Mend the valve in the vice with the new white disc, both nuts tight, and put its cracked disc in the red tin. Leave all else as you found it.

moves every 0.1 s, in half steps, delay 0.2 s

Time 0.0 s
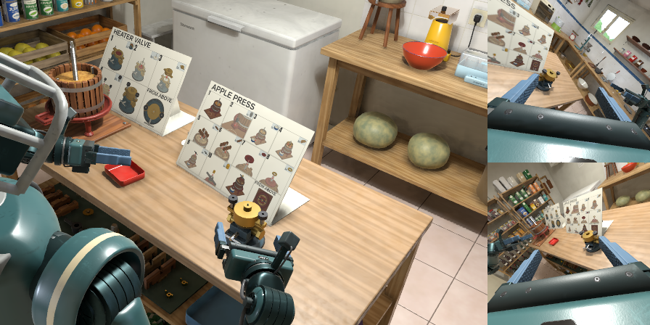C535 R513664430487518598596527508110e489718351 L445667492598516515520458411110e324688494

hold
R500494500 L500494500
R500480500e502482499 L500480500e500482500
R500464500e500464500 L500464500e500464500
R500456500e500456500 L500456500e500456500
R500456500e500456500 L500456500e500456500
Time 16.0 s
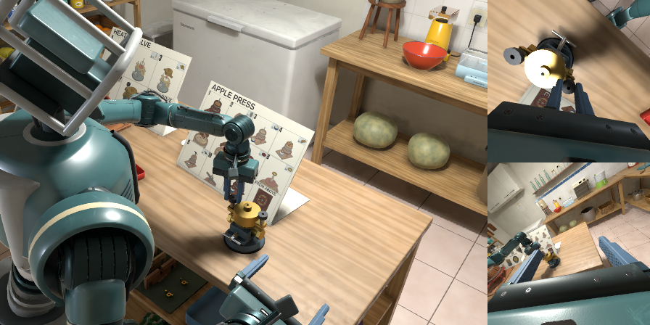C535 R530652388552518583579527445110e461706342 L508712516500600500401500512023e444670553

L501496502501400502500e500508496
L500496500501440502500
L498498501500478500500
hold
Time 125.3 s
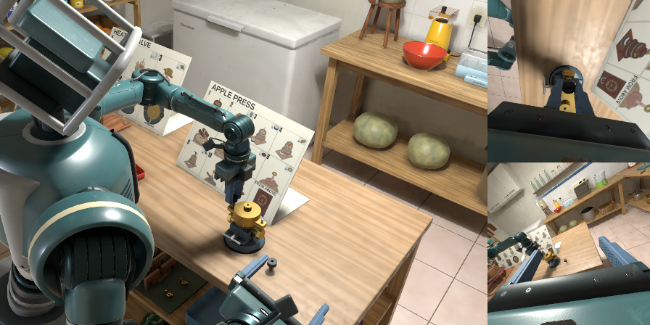C535 R529652388552518583579527445110e460706343 L508712516500600500580500559023e446653557

L501500502500608500500
L501500502500608500500
L501500502500608500500e499488503
L501500502500608500500
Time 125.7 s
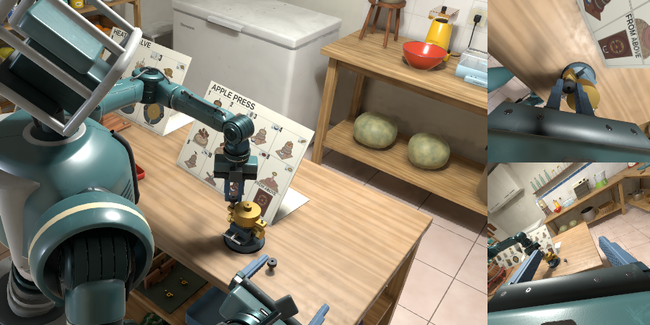C535 R529652388552518583579527445110e461706342 L508712516500600500598500481023e446652557

L501500502500606500500
L501500502500608500500
L501500502500608500500
L501500502500608500500e504492498
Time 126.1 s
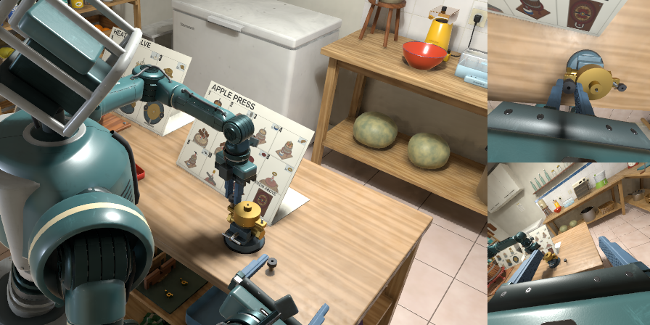C535 R530652388552518583579527445110e461706342 L508712516500600500553500415023e446650558

L501500502500606500500
L501500502500602500500
L501500502500562500500
hold
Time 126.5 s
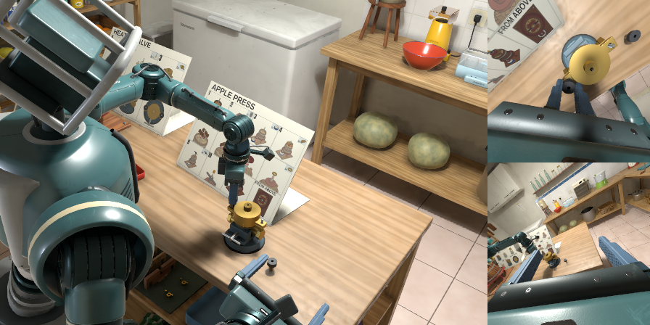C535 R529652388552518583579527445110e460706343 L508712516500600500475500403023e446649558

L501500502500502500500
hold
L501500502500496500511
L501500502500484500500
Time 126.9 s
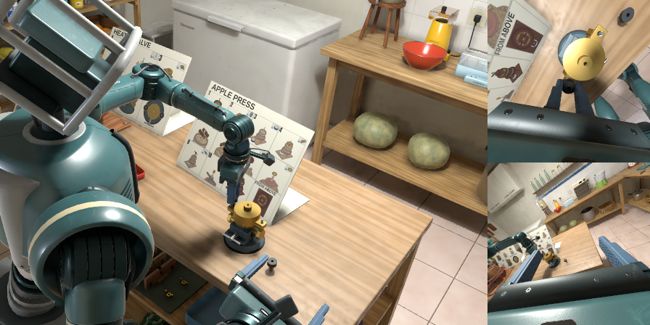C535 R530652388552518583579527445110e460706343 L508712516500600500466500406023e446649558

L500500500500466500500
L499500498500434500500e502500499
L499500498500406500500
L500500500500394500500
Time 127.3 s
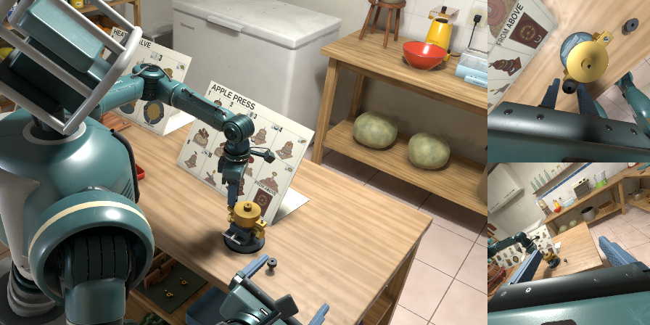C535 R530652388552518583579527445110e460706343 L508712516500600500494500400034e446649558

L500500500500394500500e500502500
L500500500500392500500
L500500500500394500500
L500500500500392500500
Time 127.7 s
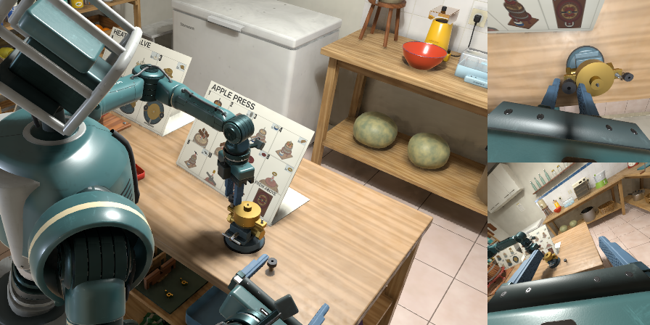C535 R530652388552518583579527445110e461706343 L508712516501600500568500427034e446650558

L500500500500392500500e500502500
L500500500500394500500
L500500500500394500500
L500500500500392500500
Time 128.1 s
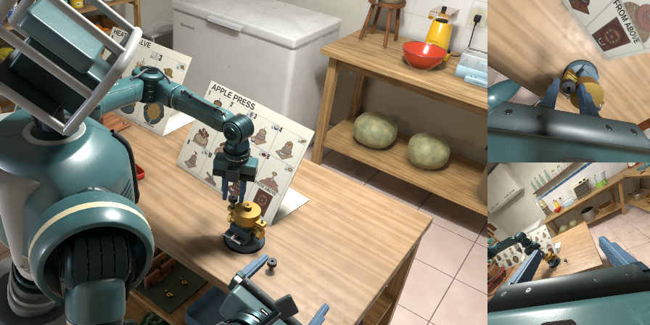C535 R530652388552518583579527445110e461706343 L508712516501600500600499500034e446652557

L500500500500392500500e500500500
L500500500500394500500
L500500500500392500500
L500500500500392500500
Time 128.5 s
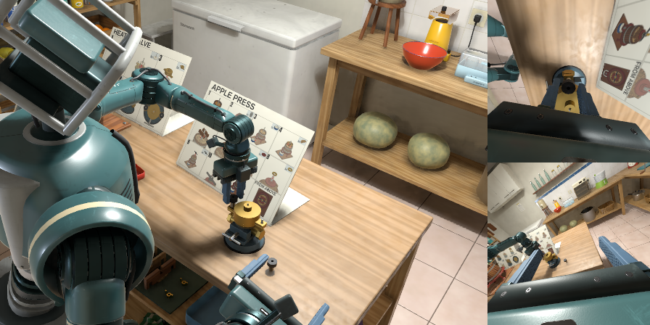C535 R530652388552518583579527445110e461706343 L508712516501600500568499574034e445653557

L500500500500392500500
L500500500500394500500e498502501
L500500500500394500500
L500500500500394500500
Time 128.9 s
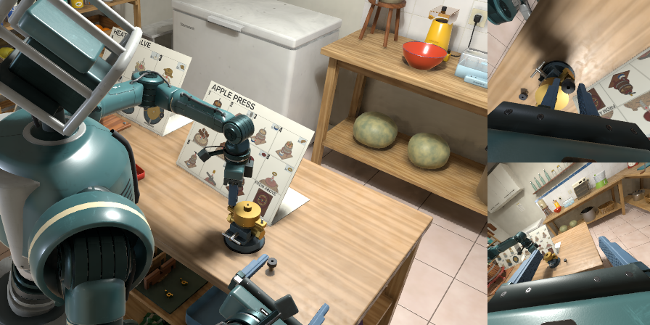C535 R530652388552518583579527445110e461706343 L508712516500600501491500600034e445654557

L499502498500392500500
L500500500500392500500
L500500500500392500500e501506497
L500500500500394500500
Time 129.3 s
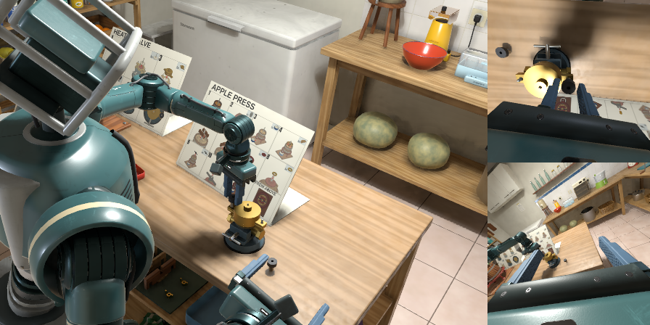C535 R530652388552518583579527445110e461706343 L508712516500600500421500561034e445657557

L500502500500394500500
L500500500500392500500e499510498
L500500500500400500500
L500500500500438500500
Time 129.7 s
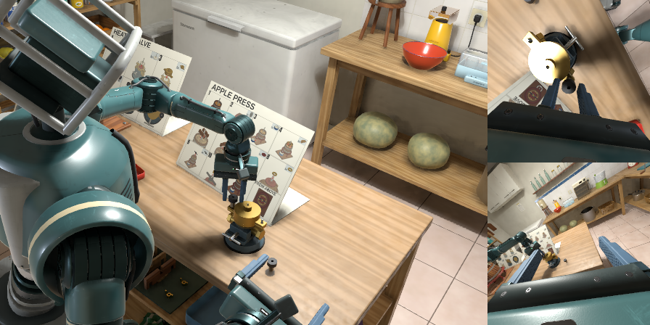C535 R530652388552518583579527445110e460706343 L508712516499600500401500483034e445659556

hold
hold
hold
L500500500500516500466
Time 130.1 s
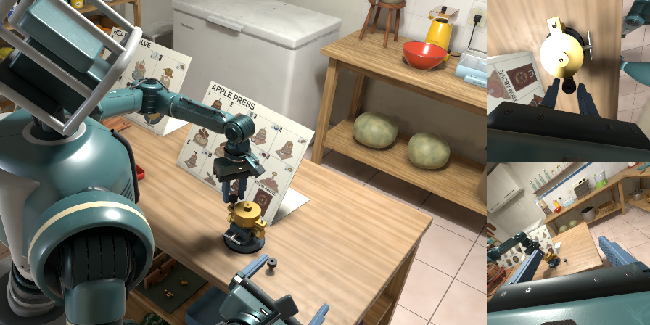C535 R530652388552518583579527445110e460706343 L508712516500600500410499457034e445660556

L500500500500536500500
L500500500500566500500e498486505
L500500500500592500500
L500500500500604500500
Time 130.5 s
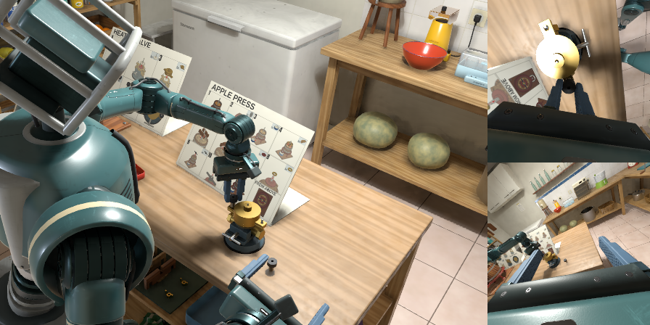C535 R530652388552518583579527445110e461706343 L508712516499600500401499485023e445658556

L500500500499608498500
L500500500500606500500
L500500500500606500500e501488502
L500500500500608500500
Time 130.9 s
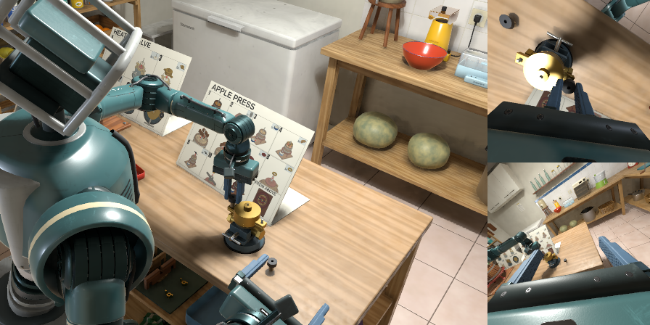C535 R530652388552518583579527445110e461706343 L508713516500600500421500561023e445657557

L500500500500608500500
L500500500498608501500
L500500500498608501500e503490501
L500500500500606500500
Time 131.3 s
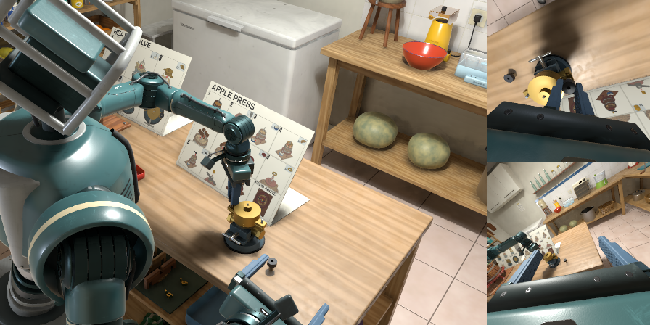C535 R530652388552518583579527445110e460706343 L508713516500600500492500600023e445655557

L500500500500608500500
L500500500500606500500
L500500500500606500500e501488502
L500500500500606500500
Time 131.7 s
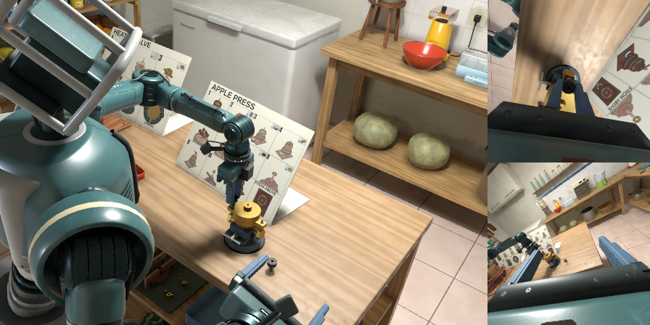C535 R530652388552518583579527445110e461706343 L508713516500600500567500574023e446654557

L501500502500608500500
L501500502500610500500
L501500502500608500500
L501500502500606500500e501490502
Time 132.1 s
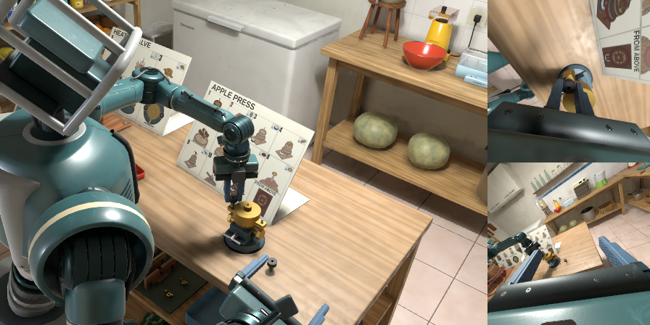C535 R529652388552518583579527445110e461706343 L508713516501600500600499500023e446652557

L501500502500606500500
L501500502500608500500
L501500502500608500500
L501500502501608502500e504492498
